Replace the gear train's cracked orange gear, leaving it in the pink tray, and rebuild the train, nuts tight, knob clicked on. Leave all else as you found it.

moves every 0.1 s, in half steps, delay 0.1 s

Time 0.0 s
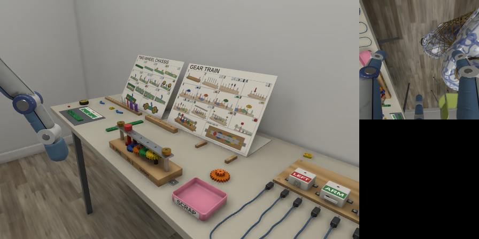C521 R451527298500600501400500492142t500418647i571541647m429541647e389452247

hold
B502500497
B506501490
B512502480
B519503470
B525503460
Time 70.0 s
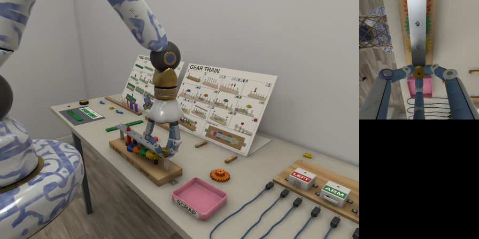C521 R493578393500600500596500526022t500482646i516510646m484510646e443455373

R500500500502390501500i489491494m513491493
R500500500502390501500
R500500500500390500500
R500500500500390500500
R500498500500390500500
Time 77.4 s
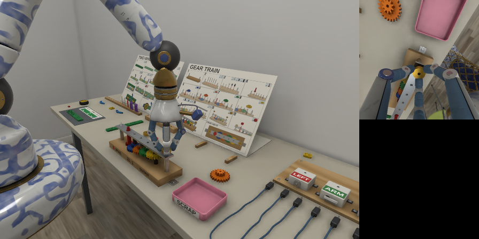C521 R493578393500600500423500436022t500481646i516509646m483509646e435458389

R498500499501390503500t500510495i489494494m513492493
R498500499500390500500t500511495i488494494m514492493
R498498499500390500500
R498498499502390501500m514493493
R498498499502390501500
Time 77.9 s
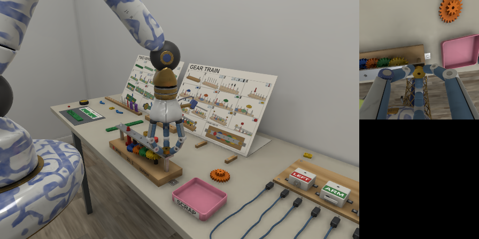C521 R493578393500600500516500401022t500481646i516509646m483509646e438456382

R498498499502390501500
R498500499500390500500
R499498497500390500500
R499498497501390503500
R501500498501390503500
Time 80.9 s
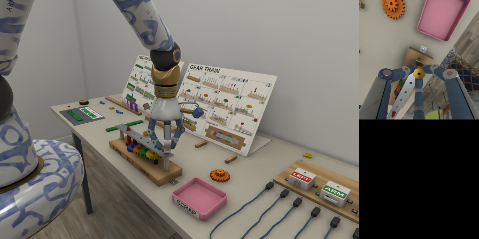C521 R493577393500600500420500440022t500481646i516510646m483509646e455459348

R502476504500508500500
R516478512500518500500
R536488521500534500500
R559494535500556500500
R575498547500572500500t500508497i491496496m511493495
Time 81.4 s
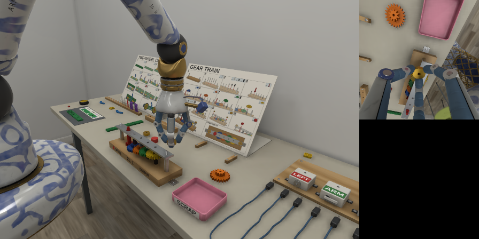C521 R499573397500600500410500457022t500481646i516510646m483509646e455459349

R584500554500580500500t500509496i490495495m513492493
R586506555498582499500t500510496i488494495m514491493
R575526549498580499500
R563548539499578497500
R544574528499580497500
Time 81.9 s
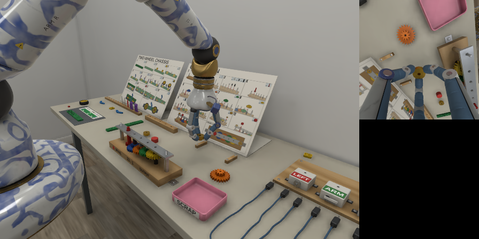C521 R520576410498600500405499530022t500482646i515509646m483509646e468471362

R526590515499580497500
R512586507499564497500
R503570502499544497500
R500546500499522497500
R498526499501506498500
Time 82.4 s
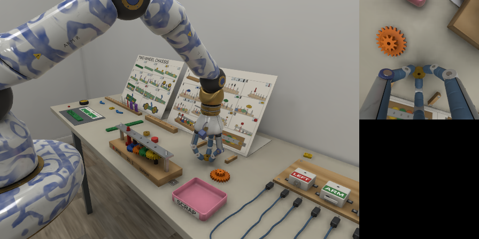C521 R525597413499600500436500577022t500481646i515509646m483509646e476484373

R498512499t499508496i490496495m513493493
R500504500501500498500t499506497i493497496m510494495
Rt499507497i491496496m511493495
Rt499509497i489495495m513492494
Rt500507497i491496496m510494495
R498502499t500502499i497499499m504498499
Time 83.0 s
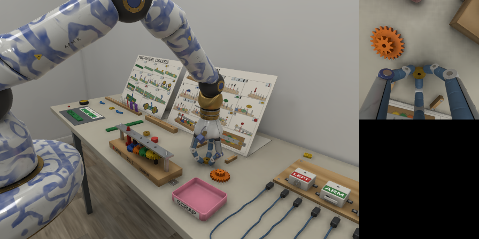C521 R525599414500600500437500578023t500481646i516509646m483510646e476485374

Rt500499500i501500500m499500500
Rt500499500i501501500m499500500
Rt500498500i502501500m499501500
R500500500t500497500i502501500m498501500
R500494500t500494500i505503500m495503500
R500478500t500489500i510506500m490506500
R498456499500504500500t500486500i513508501m488507500
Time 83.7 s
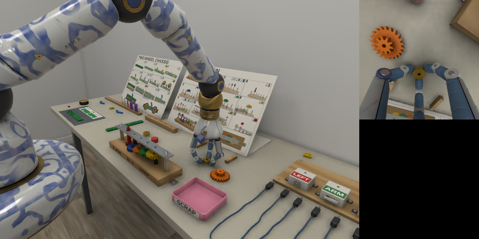C521 R525598414500600500437500578031t500476646i519511646m480512646e476485374

R496428500500528500500
R487408502499552502500
R466410506499564502500
R442424508500566500500m499501500
R418452509500568500500i501500500
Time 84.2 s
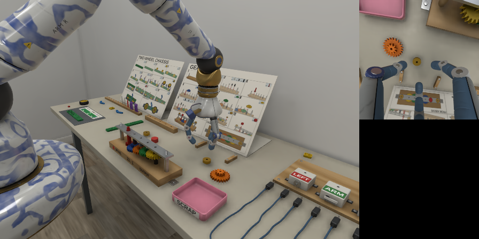C521 R521580414500600500465500594059t500463646i532519647m468518647e467473373

R401480511499570502500
R392494513499572502500
R390498514499572502500
R387500514499572502500
R390500514499572502500
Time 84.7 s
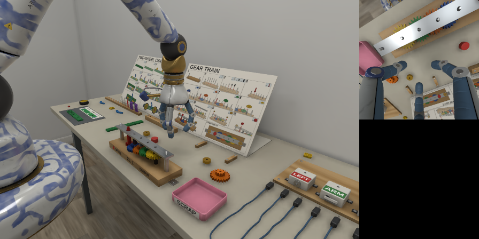C521 R495573417501600500530499595059t500463646i533519647m468519647e448459376

R406504509499562502500
R428512508501548503500
R459526506501530503500
R485534502499516502500
R496532500
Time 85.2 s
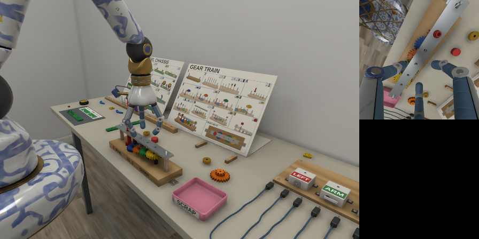C521 R473576420501600500573499568059t500463646i533519647m468519647e436454379

R498526499
R500514500
hold
R500500500
hold
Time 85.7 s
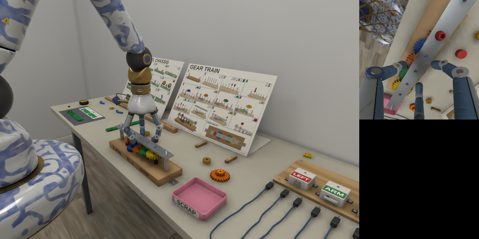C521 R473582420500600500575500566059t500463646i533519647m468519647e439456382

Rt500502500i497499500m502498500
Rt500508500i492496500m507496500
Rt500511500i489494500m510494500
Rt500511500i489494500m510494500
Rt500503501i490494500m510494500
Rt500502499i498498498m502499499
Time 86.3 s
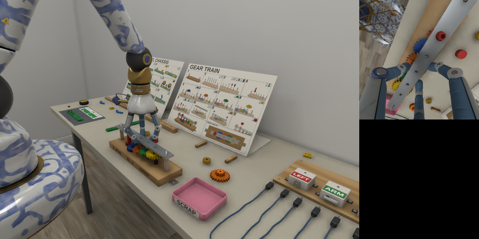C521 R473582420500600500575500566040t500471647i523514647m476514647e439456382

Rt500506497i496495496m504496497
Rt500510495i495494495m505495495
R500498500
R500486500t500512496i494493497m505493497
R500474500t500511497i495492498m504493499
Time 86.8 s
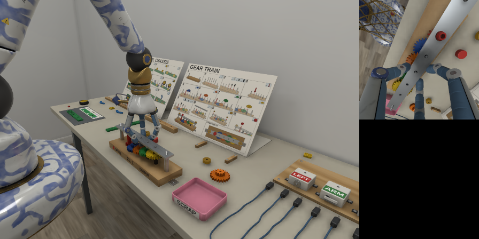C521 R473582420500600500575500566034t500471646i519513645m481513645e439456382

R500468500t500510497
R504468500
R519474504
R539482509t500511497i497492498m503492498
R568490515
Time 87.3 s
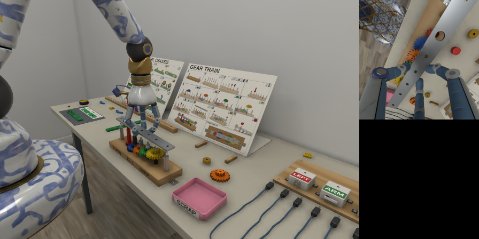C521 R474575420500600500575500566034t500471646i519513645m481512646e436454379

R591496519
R602500523
R607500524t500512496i497492498m502493498
R607500524
R607500524
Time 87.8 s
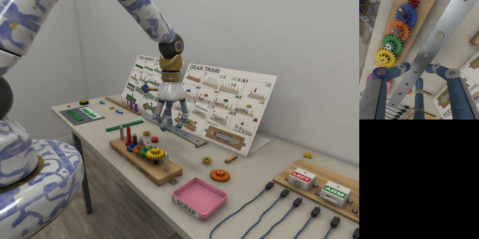C521 R498573426499600500575501566034t500471647i519512646m481512646e449462384

R607500524i498492498m501493498
R605504523
R597520520
R582540518
R556566515
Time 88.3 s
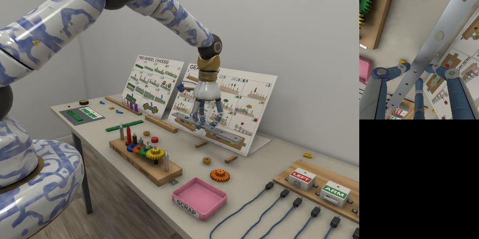C521 R524574431499600499575501566034t500471647i519512646m480512646e466480390

R533582508
R512572503
R502550501
R499524502
hold
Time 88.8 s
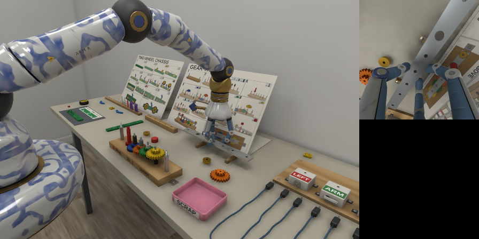C521 R535592434500600500575501566034t500471647i519512646m480512646e474496394

hold
hold
hold
R500510500
R500520500
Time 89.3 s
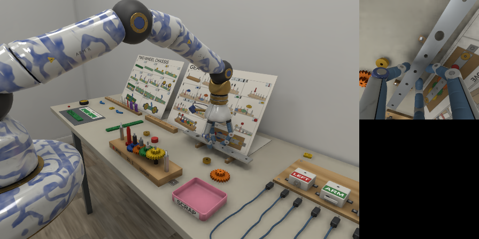C521 R535593434500600500575500566034t500471647i519512646m480512646e474496394

R500520500
R500514500
R500508500
hold
hold
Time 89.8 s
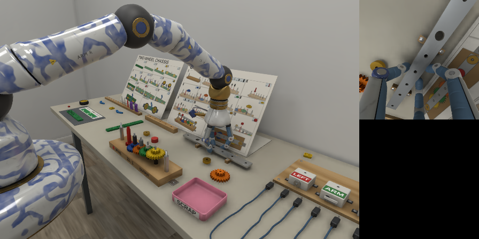C521 R535598434500600500575500566034t500471647i519512646m480512646e475499394

hold
Rt500506498i499496499m501496499
R500500500t500499500i499500500m501500500
Ri501500500m499500500
Rt500499500i502501500m498501500
R500498500t500498500i503501500m497501500
R500496500t500498500i503501500m497501500
R500480500t500498500i503501500m497501500
R498462499500496500500t500500499i504502500m497502500
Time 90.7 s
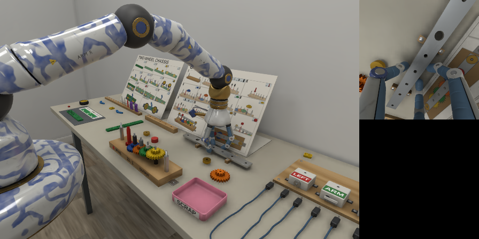C521 R535597434500600500575500566041t500467647i522514646m477513646e474499394

R497438498500484500500t500502499i504501500m497502500
R491420495500472500500m497501501
R477416484499466502500
R460424477499464502500
R441450465499462502500
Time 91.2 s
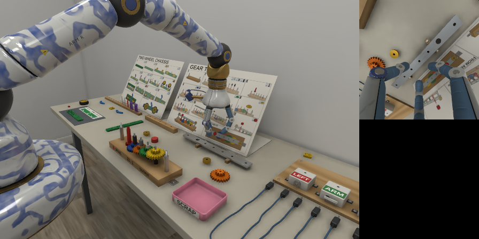C521 R532578432500600500559500581046t500468646i526515646m473515647e470487390

R427476454501462503500e462424450
R417490448501460503500e461430449
R413496446499460502500e455438455
R412500445499460502500
R412500448499460502500
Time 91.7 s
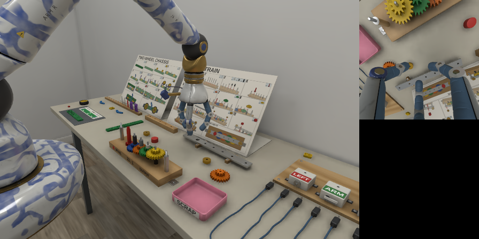C521 R511573419501600500525499597046t500468646i526515646m473515647e459467378

R413498446499460502500
R413500446499460502500
R423510454499464502500
R438520463498470503500
R461524475498478503500
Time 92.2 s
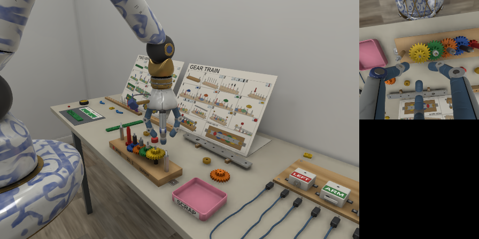C521 R488575406501600500490500599046t500468646i526515646m473515647e446455368

R481526489499486502500
R493516496
R498506499499498502500
hold
hold
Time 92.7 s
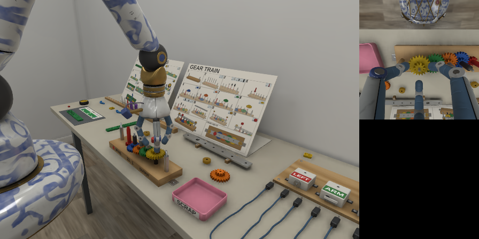C521 R484579403500600500480500598046t500468646i526515646m473515647e446455368

hold
hold
R500502500t500504501i496498501m504498500
R500504500
R500508500t500505500i497498500
R500510500t500504498i495497498m506497498
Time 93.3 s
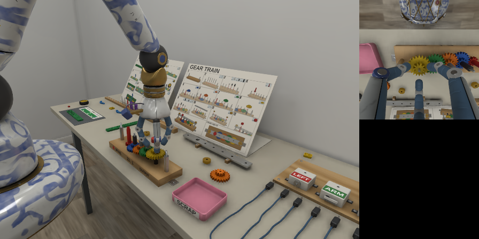C521 R485580403500600500481500598039t500472647i523513647m476514647e446455368

R500508500t500501500i499500500m501500500
R501508498
R499510497
R498510499m499500500
R500508500
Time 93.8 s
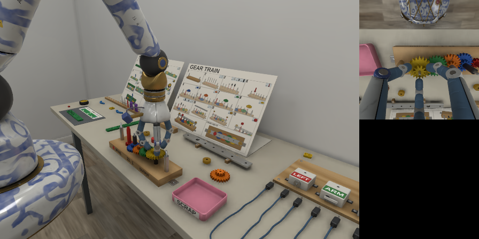C521 R484582403500600499481500598036t500474647i522513647m478513647e448457369

R500508500
R500506500
R500500500
Ri501500500
hold
Rt500501499
hold
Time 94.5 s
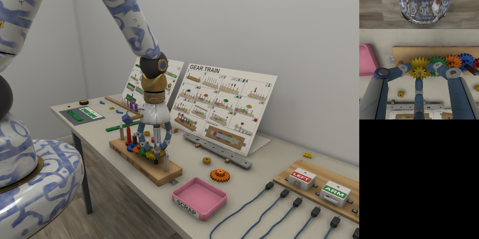C521 R485583403500600500481500598036t500474647i522513647m478513646e449457369

hold
hold
Rt500504500i496497500m504498500
hold
Ri495498500m504498500
Rt500504500i495498500m504498500
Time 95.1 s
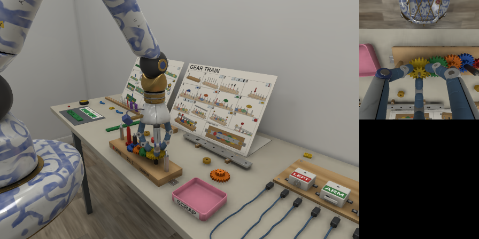C521 R485583403500600500481500598029t500478646i520511647m481511646e449457369

Ri500500499m504498500
Rt500501499i497498498m502499499
Rt500503498i492495496m505497497
Rt500505497i491494496m506496496
R500492500t500505498i492495497m506497497
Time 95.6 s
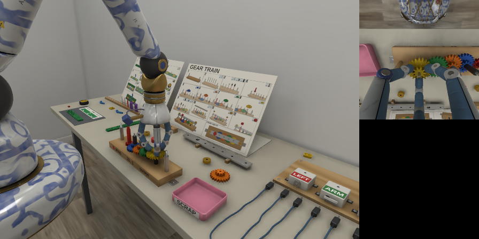C521 R485583403500600500481500598025t500479646i518511646m483510646e449457369

R500478500
R500466500
R500460500
R502460501
R503466502
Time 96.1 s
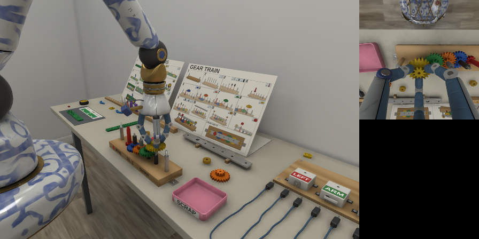C521 R484576403500600500481500598025t500479646i518511646m484509645e444454367

R514476508
R531486518
R551494532
R569500545
R574512548i493494497m505498498
